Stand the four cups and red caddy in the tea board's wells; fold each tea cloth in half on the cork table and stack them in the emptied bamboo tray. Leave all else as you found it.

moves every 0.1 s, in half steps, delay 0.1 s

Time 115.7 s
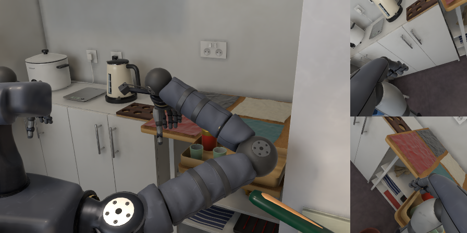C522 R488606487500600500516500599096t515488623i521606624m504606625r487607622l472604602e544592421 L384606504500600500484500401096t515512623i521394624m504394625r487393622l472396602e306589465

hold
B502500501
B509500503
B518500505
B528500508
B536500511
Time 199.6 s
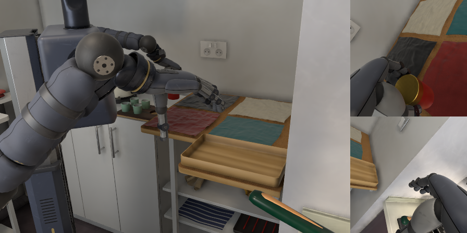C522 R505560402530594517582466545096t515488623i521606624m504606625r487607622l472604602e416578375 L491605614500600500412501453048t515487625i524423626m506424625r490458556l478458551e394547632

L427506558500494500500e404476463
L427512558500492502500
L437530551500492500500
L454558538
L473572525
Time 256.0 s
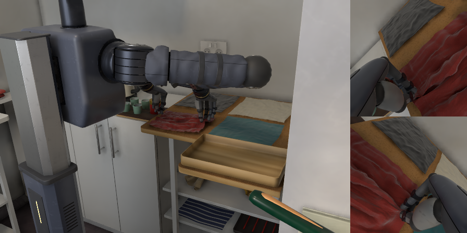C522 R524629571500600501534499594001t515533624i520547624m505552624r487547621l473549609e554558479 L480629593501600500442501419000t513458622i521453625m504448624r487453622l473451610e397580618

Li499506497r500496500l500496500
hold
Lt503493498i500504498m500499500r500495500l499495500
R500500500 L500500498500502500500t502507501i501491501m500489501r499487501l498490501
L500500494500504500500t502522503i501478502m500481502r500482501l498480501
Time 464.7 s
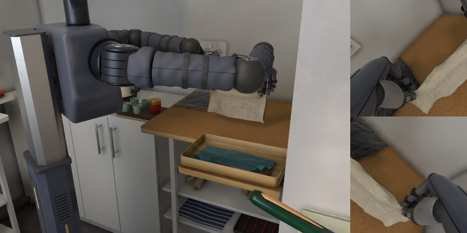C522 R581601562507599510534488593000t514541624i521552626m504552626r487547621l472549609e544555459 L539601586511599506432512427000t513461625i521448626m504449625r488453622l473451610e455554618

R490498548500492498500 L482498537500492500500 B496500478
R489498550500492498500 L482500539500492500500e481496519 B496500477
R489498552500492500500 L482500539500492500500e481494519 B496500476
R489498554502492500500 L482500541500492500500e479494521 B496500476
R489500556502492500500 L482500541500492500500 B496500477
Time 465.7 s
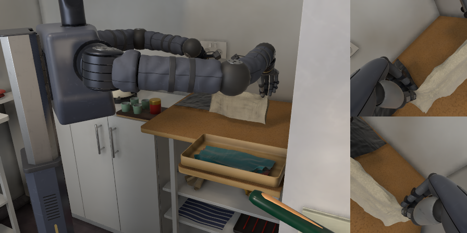C522 R582601560508599510534488593000t514541624i521552626m504552626r487547621l472549609e534556462 L540600585511599507431512428000t513461625i521448626m504449625r488453622l473451610e459554621

R488498547500492500500 L480500537500492500500 B497500483
R490500546500492500500 L484500535500492500500 B498500484
R490500542500494500500 L484500531500492500500e481496517 B498500486
R492500538500494498500 L487500527500494500500e483494515 B498500488
R492500532500494498500 L487500525500494500500e483498515 B498500491
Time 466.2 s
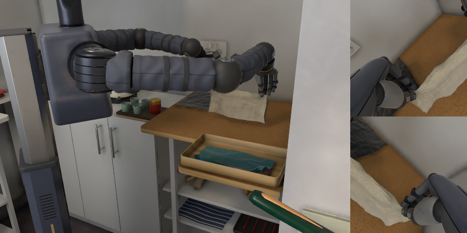C522 R582601562508599510533488594000t514541624i521552626m504552626r487547621l472549609e530556466 L539600586511599507432512427000t513461625i521448626m504449625r488453622l473451610e460553622

R491498528500496500500 L487498521e485498513 B499500493
R493498524500496500500 L489498517500496500500 B499500495
R495500520 L491500514
R495502514 L494500510500498500500
R496498510500498500500 L494500508500498500500
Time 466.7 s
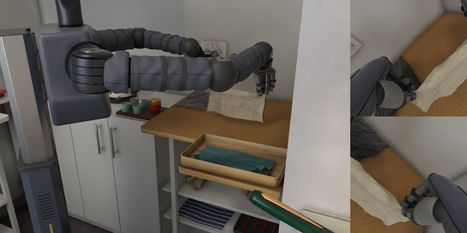C522 R580601565507599510532488594000t514541624i521552626m504552626r487547621l472549609e528556470 L538600588511599507434512426000t513461625i521448626m504449625r488453622l473451610e458553624

R498498506 L496500506
hold
R500500500
hold
hold
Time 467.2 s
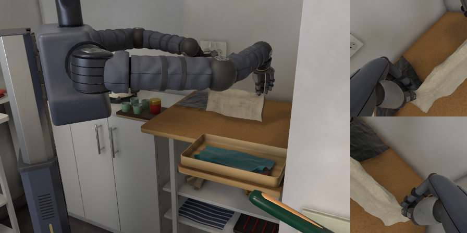C522 R580600566507599510531488594000t514541624i521552626m504552626r487547621l472549609e528556471 L537600589511599507434512426000t513461625i521448626m504449625r488453622l473451610e457553625

hold
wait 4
R500504498 L498504498
R498510496 L498510498
R496518492502502500500 L496518494502500498500
R495522488504502500500 L495522488
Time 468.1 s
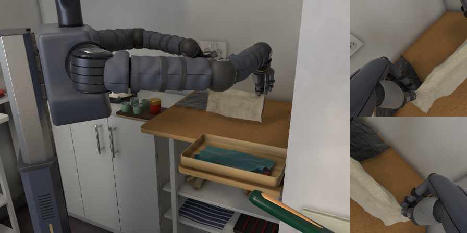C522 R580602565507599510531488594000t514541624i521552626m504552626r487547621l472549609e528557469 L537602589511599507434513426000t513461625i521448626m504449625r488453622l473451610e458554624

R491522482504500498500 L491524480502500498500
R487520473 L487520473502500498500
R486518469502500500500 L484518469502500498500
R484518469502500500500 L484518469
R484518469 L484518469502500498500
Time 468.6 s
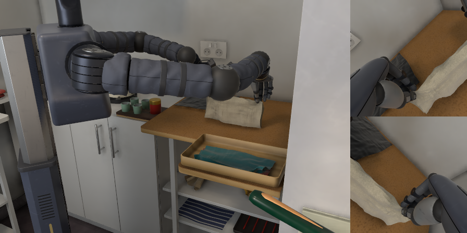C522 R577608559508599513532485594000t514541624i521552626m504552626r487547621l472549609e529561459 L534608582513599509434515426000t513461625i521448626m504449625r488453622l473451610e460558622

R486520469502500500500 L483518471
R485522471502500500500 L483520471
R483522473502500498500 L485522471502500500500e513508487
R485522473 L485524475
R487526473 L487526475
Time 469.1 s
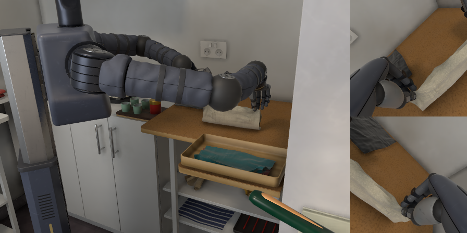C522 R573613551509598515532483593000t514541624i521552626m504552626r487547621l472549609e528564449 L530613575514598511434517426000t513461625i521448626m504449625r488453622l473451610e463562618

R487528477 L487528477
R487528479e495508478 L487528479
R489528477e495506478 L487528477
R489528477e495508480 L487530477
R489530479e493512480 L489530479
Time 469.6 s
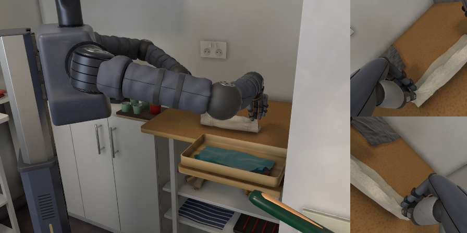C522 R569621545509598515532483593000t514541624i521552626m504552626r487547621l472549609e527567442 L527621568514598511434517426000t513461625i521448626m504449625r488453622l473451610e465567614

R489532481e493514482 L489530479
R489532481e493512482 L489530481
R491530482 L491530484
R491526482 L491526482
R491520482 L491520484500500498500
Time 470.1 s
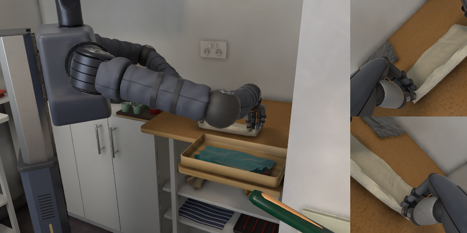C522 R567629540509598515532483593000t514541624i521552626m504552626r487547621l472549609e525570438 L524629563513599511434517426000t513461625i521448626m504449625r488453622l473451610e466572611

R493512486 L491514486
R493510490 L493510490
hold
hold
L500500500
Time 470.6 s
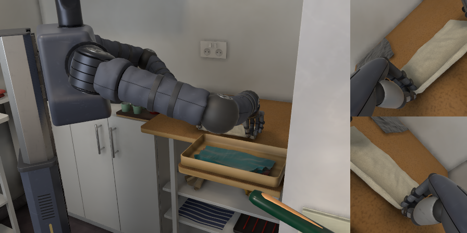C522 R565632537509598515532483593000t514541624i521552626m504552626r487547621l472549609e524571435 L522632560514598511435518426000t513461625i521448626m504449625r488453622l473451610e467574609

hold
Lm500505498
R500500498t502510496i500493498m500500499r500506501l499505501 Lt503487495i499504498m500500499r499494501l499495500
R500500498500500502500t502495499i500507500m500509500r499513501l499512501 L498500498498500502500t502503498i500492499m500490500r499485501l498486501
R498500496498500502500t501485500i500515500m500516500r499522502l499519501 L496500496498500504500t502513499i500482500m500484500r500482500l499478501
R496500494496500502500t501483501i499519500m500515500r500516500l500514500 L496500494496500504500t501517500i500484499m500484500r501488499l501485500
R494500492494500502500t500487501i500512499r501510499l501506499 L496500492496500504500t500513501i500490500m500491500r501490499
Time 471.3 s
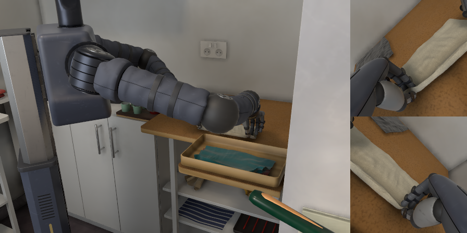C522 R565632536508599514532484593015t515533624i521562626m504564625r486564623l471564611e524571435 L522632560513599510434516426016t515467624i521436626m504437625r487438622l471433611e467575609

R495500490492500502500t500495500i500504499m500503500r501503499l501505499 L495500490496500504500t500505500i500498500l501497499
R495500488492500502500l501504499 L495500488494500504500
R493502488494500504500 L493502488494500506500e502496498
R493500488494500504500 L493502488496500506500
R493500486494500502500 L493500486496500504500
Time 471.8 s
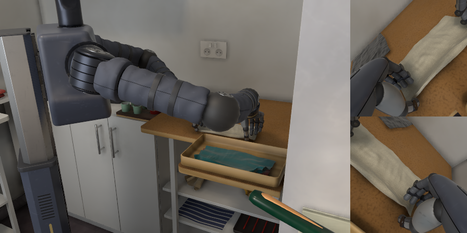C522 R563633533506600508532491594029t515525624i521569625m504569625r487569622l472571609e524569434 L520633557508600505434509426030t515475624i521431625m504431625r488430621l472428609e467575608

R493498486496500502500 L491500486496500504500
R493498488496500502500 L493498488496500504500
R494498492 L495498490
R496500494498500500500 L496500494
hold
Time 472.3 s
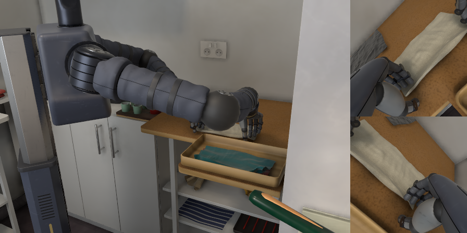C522 R562632530505600504532495595029t515525624i521569625m504569625r487569622l472571609e524568432 L518632553506600501434505425030t515475624i521431625m504431625r488430621l472428609e468576607

hold
L500500500
L500500500498500500500
hold
hold
R500496502 L500496500
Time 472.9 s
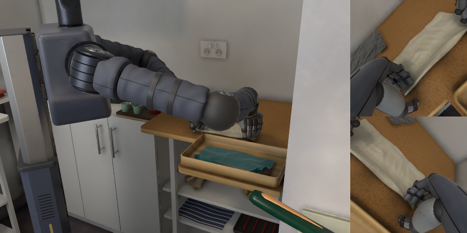C522 R562632529505600503532495595029t515525624i521569625m504569625r487570622l472571609e524568432 L518632553506600501434504425030t515475624i521431625m504431625r488430621l472428609e468576607

R502492504 L502492502
R503490510 L504490506
R505490514498500502500 L505490510
R509492522 L509492514500500502500
R511496529500498502500 L513494519
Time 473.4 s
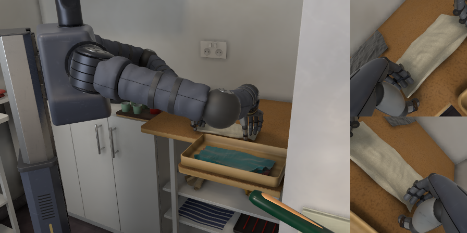C522 R563630533504600503532496595029t515525624i521569625m504569625r487569622l472571609e525567436 L520630555505600501434504425030t515475624i521431625m504431625r488430621l472428609e467574609

R511498527500498502500 L513496521500502502500
R507498522 L509498516
R505498516 L505500510
R503498510 L504500506
R502498504500500502500 L504498504
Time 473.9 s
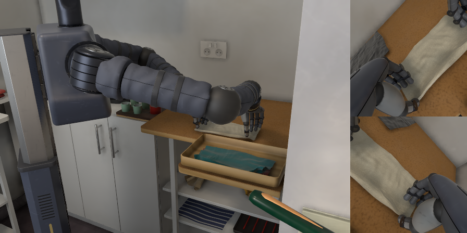C522 R565630538503600502531497595029t515525624i521569625m504569625r487570622l472571609e526568442 L522630559504600500433503426030t515475624i521431625m504431625r488430621l472428609e466573611

hold
R500500500
hold
L498500500t498510500i500507500m500507500r500507500l500507500
Lt498514500m500507501r499507501l499510500
Li500507500m500507501r499508501l500510500
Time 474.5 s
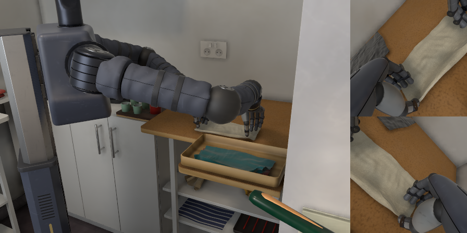C522 R565630538502600502531497595029t515525624i521569625m504569625r487570622l472571609e526568442 L522630559504600501433503426031t514480624i521435626m504434625r488434622l472432610e466573611

Li500507500m500507500r500507500
R500500500 Ll501503500
hold
hold
hold
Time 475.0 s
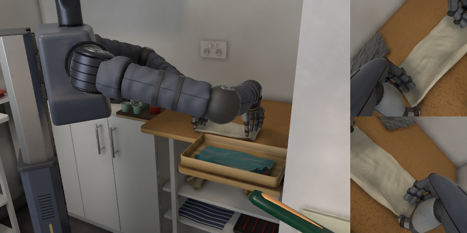C522 R565630538502600502531497595029t515525624i521569625m504569625r487569622l472571609e526568442 L522630559504600501433503426031t513489624i521443626m504443625r488442622l473441610e466573611

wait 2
Rt498486500i500493501m500492501r500492501l499491500
hold
Ri500493500m500491500r500491500l500491500
Ri500492499m500494499r500494499l501495500
Rm500496499
hold
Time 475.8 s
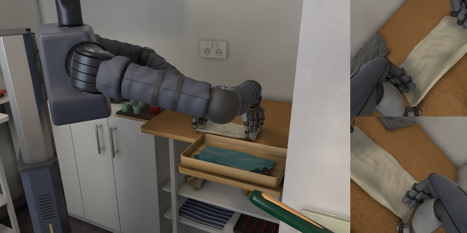C522 R565630538502600502531497595033t513511624i521559626m504558626r487559622l472560609e526568442 L522630559504600501433503426031t513489624i521443626m504443625r488442622l473441610e466573611

Ri500499500
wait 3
R500504500 L500504502500500502500
R502508502498500500500 L500508502
R502512504 L502512502
R502514504 L502516504498500500500
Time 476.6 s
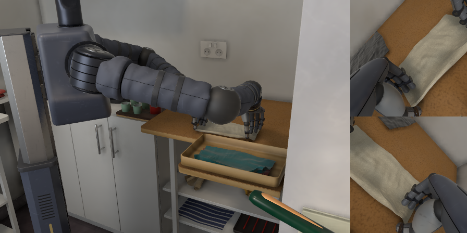C522 R565631538502600502531498595031t513511624i521557626m504557625r487558622l472560609e526569443 L522631559503600501433503426031t513489624i521443626m504443625r488442622l473441610e466574611

R502514502 L502514504
R500510500498500500500 L500510502
L500504500
Le504494498
hold
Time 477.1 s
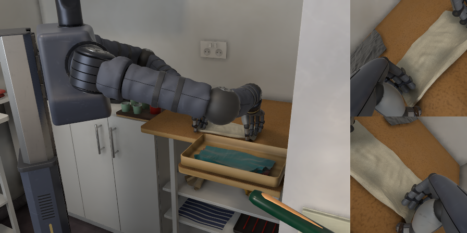C522 R565634539502600501531499595031t513511624i521557626m504557625r487558622l472560609e526570444 L523634560503600500433502426031t513489624i521443626m504443625r488442622l473441610e465574611

hold
R500500500
hold
L500500500
R500504502
R500506500 L500502500
R500506500
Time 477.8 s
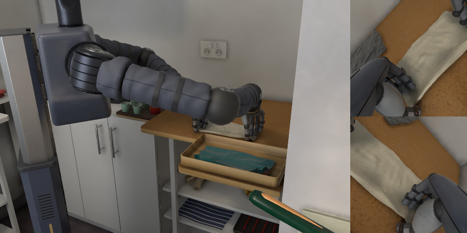C522 R565634539502600501531499595031t513511624i521557626m504557625r487558622l472560609e526570444 L523634560503600500433502426031t513489624i521443626m504443625r488442622l473441610e465574611

R500504500 L500502500
R500504500 L500502500
R500506500
L500502500
hold
L500502500
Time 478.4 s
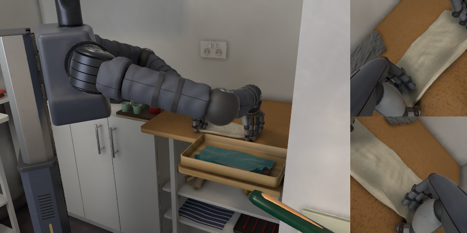C522 R565635539502600501531498595030t513511624i521556625m504556625r487558622l472560609e526570445 L523634560503600500433502426031t513489624i521443626m504443625r488442622l473441610e465574611

L500502500
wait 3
L500504500498500502500
hold
L500504500
hold
hold
Lt501483501
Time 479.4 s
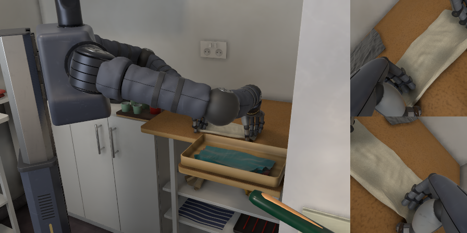C522 R565635539502600501531498595030t513511624i521556625m504556625r487558622l472560609e526570445 L523634560503600499433501426031t513489624i521443625m504443625r488442622l473441610e465574611

Lt501484502
Lt501483501
Lt503481498
R500506498 Lt503477497
Lt503477495
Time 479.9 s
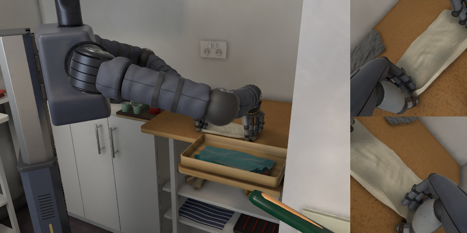C522 R565635539502600501531498595030t513511624i521556625m504556625r487558622l472560609e526570445 L523634560503600499433501426005t516463625i521443625m504443625r488442622l473441610e465574611

Lt501490498
Lt500500499
Lt500504501
hold
hold
hold
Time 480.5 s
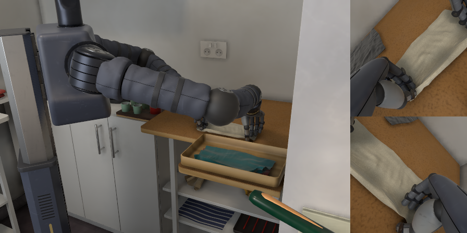C522 R565635539502600501531498595031t513511624i521556625m504557625r487558622l472560609e526570445 L523634560503600499433501426000t517456623i521443626m504443625r488442622l473441610e465574611

Rt501516501
Rt502517501
Rt502518501
Rt501519499 Lt499502500
Rt501521498
Rt502525495
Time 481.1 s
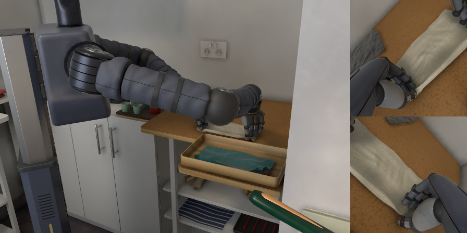C522 R565634538502600500531499595015t514527626i521557626m504557625r487558622l472560609e526570444 L523634560503600499433501426000t517457624i521443626m504443625r488442622l473441610e465574611

Rt503528492
Rt503528489
Rt501507498
Rt501499500
Rt501496501
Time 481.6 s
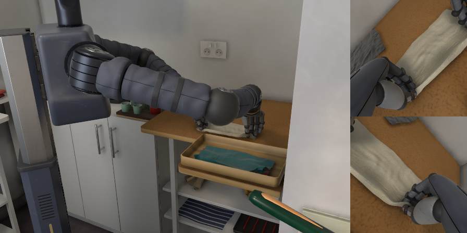C522 R565634539502600501531498595000t515545623i521559626m504558626r487558622l472560609e526570444 L523634560503600499433501426000t517458623i521443626m504443625r488442622l473441610e465574611

Rt501496501
hold
hold
hold
Rt499499500i500498499m500499500r500498500l500499500
Rt499503501i500494500m500495500r500494500l500495500 L500498500
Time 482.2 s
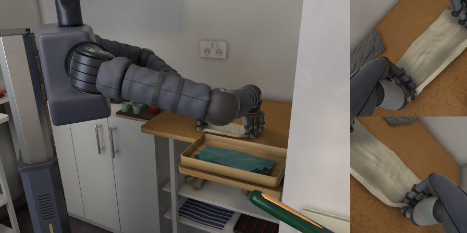C522 R565635539502600501531498595001t516541624i521557626m504557625r487557622l472559609e526570445 L523634560503600499433501426000t517458623i521443625m504443625r488442622l473441610e465574611

L500490500
Rt499505500i500494500m500495500r500494500l500495500 L500486502
Ri500497499m500494500r500494500l500495500 L500484502
Rt499502499l500495500 L500490500
Rt500505498i500494498m500498499l501496500
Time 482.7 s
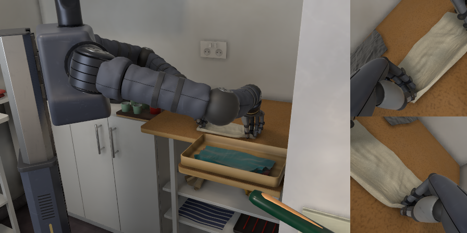C522 R565634539503600501531498595000t515539626i521553626m504552627r487548622l472551609e526570445 L522631560503600499433501426000t516458623i521443626m504443625r488442622l473441610e465573612

Rt500515496i499490497m500495498
Rt501522493i499487495m501494497
R500500500500500500500t501526491i498486494m501493497
hold
hold
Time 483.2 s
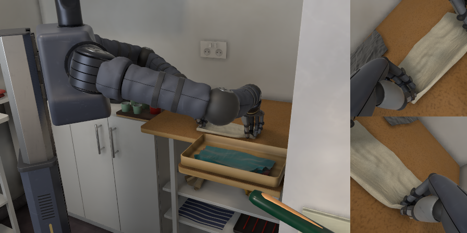C522 R565634540503600501531498595000t515541626i521553626m504552626r487547622l473549609e526570445 L523632560503600499433501426000t516458623i521443626m504443625r488442622l473441610e465573612

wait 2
Lt500507501
Lt500510501
Lt500511502
Lt499512501
Lt498512501
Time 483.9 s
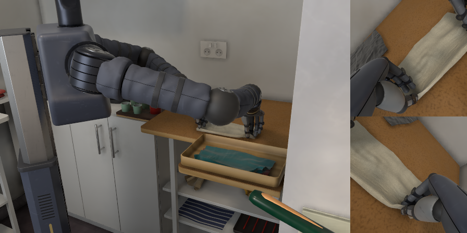C522 R565634540503600501531498595000t515542626i520554626m504552626r487547622l473549609e526570445 L522631560503600499433501426011t516469625i521443626m504443625r488442622l473441610e465573612

Lt498511500
Lt498511500
Lt498510499
Lt499508499
hold
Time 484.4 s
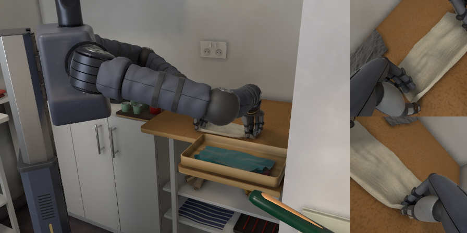C522 R565634540503600501531498595000t515542626i520554626m504552626r487547622l473549609e526570445 L522631560503600499433501426028t513486625i521443626m504443625r488442622l473441610e465573612

hold
hold
L500502500t500499500
L502504500502500500500
L504506500502500498500
L506508498502500498500
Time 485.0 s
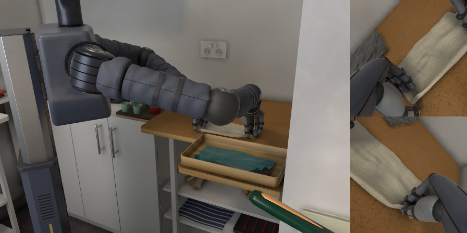C522 R565634540503600501531498595000t515542626i520554626m504552626r487547622l473549609e526570445 L523632560503600500433502426030t513488625i521443626m504443625r488442622l473441610e465574611

L504510498502500498500
L502510500
L502508500
L500506500
L500504500
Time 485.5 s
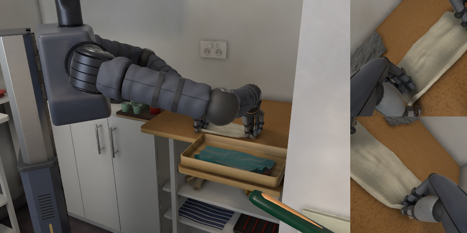C522 R565634540503600501531498595000t515542626i520554626m504552626r487547622l473549609e526570445 L524634560504600501433503426030t513488625i521443626m504443625r488442622l473441610e466575610

hold
hold
Lt502481501
Lt502482501
Lt502482500
Lt502479498
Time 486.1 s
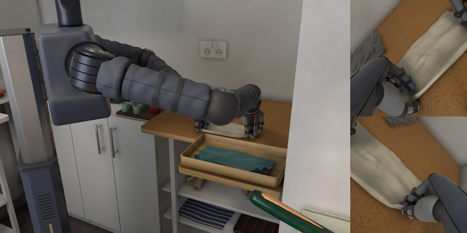C522 R565634539503600501531498595000t515542626i520554626m504552626r487547622l473549609e526570445 L523634560504600501433503426017t515475626i521443626m504443625r488442622l473441610e465575611

Lt501479496
Lt501477494
Lt501490497
Lt501499500
Lt500502500
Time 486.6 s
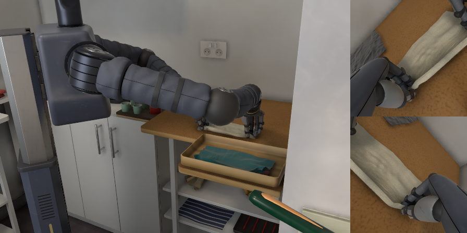C522 R565634540503600501531498595000t515542626i520554626m504552626r487547622l473549609e526570445 L524634560504600501433503426000t516457624i521442626m504442626r488442622l473441610e465575611

Lt500502500
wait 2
Lt499499501i500506500m500505500r500505500l500505500
Lt499498501l500506500
Lt499497501i500508499m500506500r500506500l500506500
Lt499495499i500509497m500507499r500506500l500506499
Lt499500499i499506498m500507499r500506500
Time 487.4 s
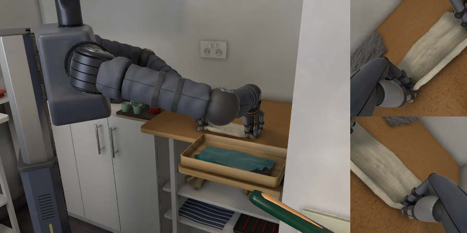C522 R565634539503600501531498595000t515542626i520554626m504552626r487547622l473549609e526570445 L524634560504600501433504426000t516458625i522445627m504446627r488448622l472447610e466575611

Lt499494498i499507498m500503498l500503500
Lt500487496i498510497m501504497
Lt501480493i499513495m501505496
Lt501479492i498514495
R502502500
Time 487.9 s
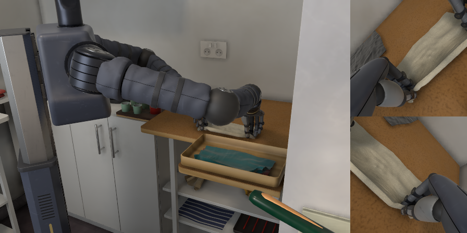C522 R565634539503600501531498595000t515542626i520554626m504552626r487547622l473549609e526570445 L524634560504600501433503426000t515458625i521446627m504448626r488453622l472451609e466575611

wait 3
R502498500 L498502502
R502494502 L498496504
R502486502502498500500 L500490506
R502480504 L502482508500502500500
R504474506 L502474508
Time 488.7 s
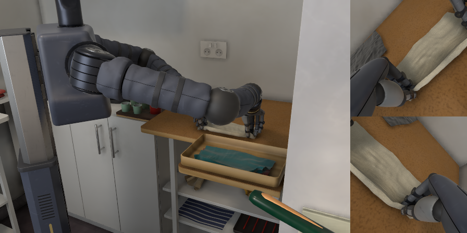C522 R566632540502600502530497595000t514542626i520554627m504552626r487547622l473549609e526569444 L524633560504600501433503426000t515459625i520446627m504448625r488453622l472451609e465574612

R504470508502498500500 L504470508500502498500
R504468508502500498500 L506470508500502498500
R506470506 L506472508500502498500
R506470506500502498500 L506472508500502498500e499478510
R504472508 L506472508
